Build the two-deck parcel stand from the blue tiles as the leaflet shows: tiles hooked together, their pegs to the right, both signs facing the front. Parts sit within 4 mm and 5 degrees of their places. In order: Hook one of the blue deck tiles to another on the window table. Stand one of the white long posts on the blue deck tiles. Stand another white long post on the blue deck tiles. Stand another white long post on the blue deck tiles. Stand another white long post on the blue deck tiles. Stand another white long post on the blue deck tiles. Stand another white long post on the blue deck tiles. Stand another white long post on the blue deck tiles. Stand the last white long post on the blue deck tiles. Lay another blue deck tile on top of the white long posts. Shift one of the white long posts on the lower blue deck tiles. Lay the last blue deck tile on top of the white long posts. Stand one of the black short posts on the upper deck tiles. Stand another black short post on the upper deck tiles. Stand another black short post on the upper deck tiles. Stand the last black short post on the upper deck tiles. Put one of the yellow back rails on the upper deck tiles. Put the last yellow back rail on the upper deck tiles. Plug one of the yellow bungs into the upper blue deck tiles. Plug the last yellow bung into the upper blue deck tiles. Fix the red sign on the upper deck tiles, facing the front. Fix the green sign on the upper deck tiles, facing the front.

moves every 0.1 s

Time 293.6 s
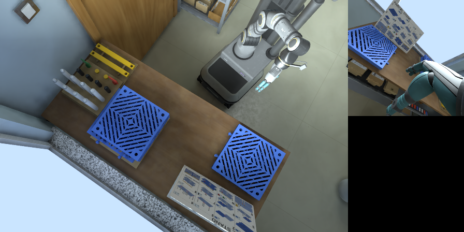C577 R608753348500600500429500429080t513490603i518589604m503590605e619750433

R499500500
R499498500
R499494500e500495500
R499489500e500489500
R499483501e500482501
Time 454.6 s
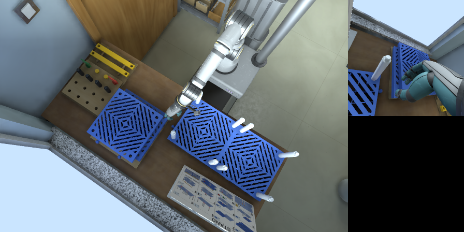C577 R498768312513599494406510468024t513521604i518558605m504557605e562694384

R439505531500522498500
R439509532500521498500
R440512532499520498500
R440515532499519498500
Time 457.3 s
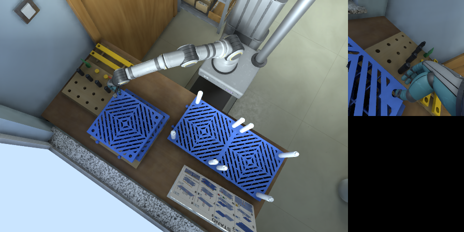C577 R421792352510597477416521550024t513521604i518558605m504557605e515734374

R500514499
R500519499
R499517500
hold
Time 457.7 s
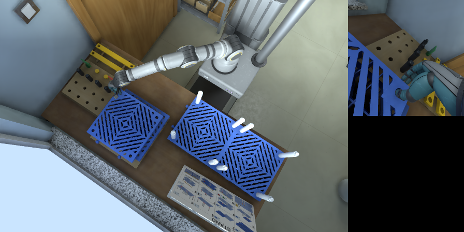C577 R421797352510597477416521550024t513521604i518558605m504557605e515736373

hold
R500501500
hold
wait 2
R501499499t500503500i500498500m500497500
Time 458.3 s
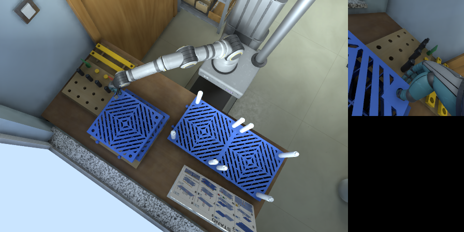C577 R421798352510597477416521550024t513521604i518558605m504557605e514736373

R502499499t500505500i500496500m500495500
Ri500496500m500495500
Rt500504500i500495500m500495500
R501498499t499500500i500499500m500499500
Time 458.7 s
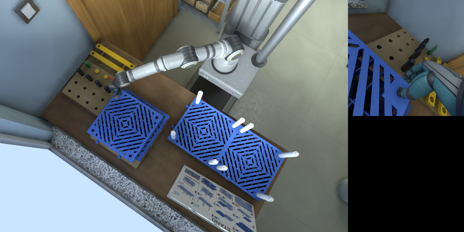C577 R422798352510597477416521550015t513525604i518554605m504553606e515736373

Rt501512496i500493498m500496498
R500497499t502524490i499486494m500492496
R500497500500501500500t503528488i499483493m500490495
R503497500500505500500t503525489
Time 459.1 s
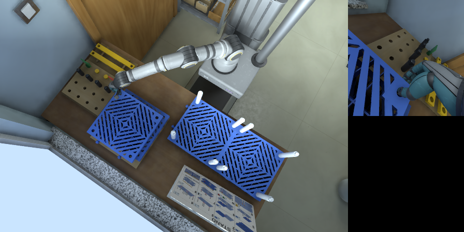C577 R422798351510597477416521551011t513528604i517552605m503552605e515735373

R508498500500510500500t503525489m501490496
R513499499500517500500t503524489
R518499499500522500500t504523491i500486495m501491497
R524499498500526500500t504521492i500488496
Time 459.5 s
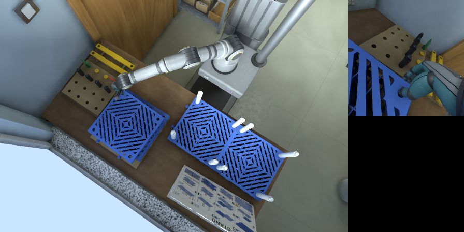C577 R425797351506597476426521564011t511528604i517551604m504553605e518732370

R531499497500528500500t505519492i500489496m499491496
R540499494500529500500t505517494i500491497m499492497
R547498492500530500500t506515495i500493498m499493497
R555499490500530499500t506514496i500494498m500492497
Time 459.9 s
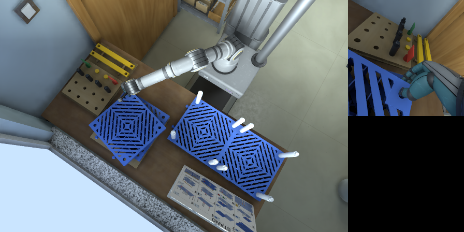C577 R437797349497597475451521585012t510527604i518550605m503554606e526725363

R560499489500530499500
R564500489500529499500t507513496i499495498
R565499489500529499500m500493497
R565499491500529499500i499496498
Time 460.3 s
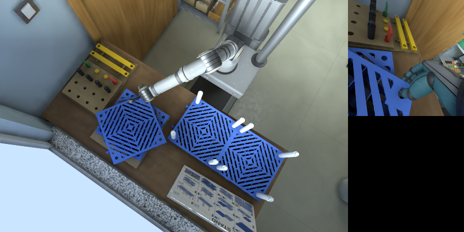C577 R458797346488597477483521596013t510526604i518550605m503553606e538717358

R564499493501530499500
R563500496501530499500t507516495i500494498m500492497
R560500499500529499500t507518494i500492498
R554500501500528499500t507519493i500491497m501491497
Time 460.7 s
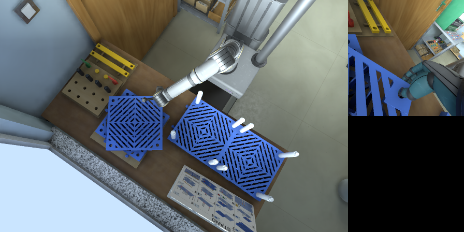C577 R477797345482597482513521597012t511527604i518551604m503553605e549711357

R547500502500526498500
R536500502500521498500t507518494i499492497e510491507
R526499502500516499500t507517494i499493497m500492497
R514500502500509499500t507516494
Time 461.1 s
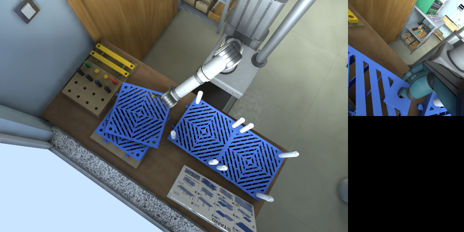C577 R493797346478597488542521589012t512527604i518550605m504553606e554707359

Rt507515495i499494498m499493497
R502501500t506515495
R500500500m500493497
R500500500499501500500
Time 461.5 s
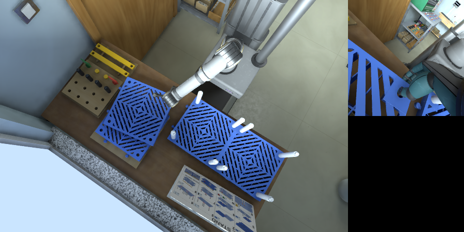C577 R495798346478597489545520587012t513527604i517551605m503553605e555707360

hold
hold
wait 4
R499499501
hold
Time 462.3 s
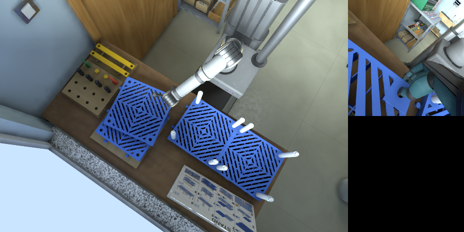C577 R495798346478597488545521587012t513527604i517551605m504553605e554707360

hold
R500500501500500500500t503508498i500496499m500496499
Rt501500500i500499500m500499500
R501500502t500499500i500501500m500501500
R501498503t500499500i500502500m500502500
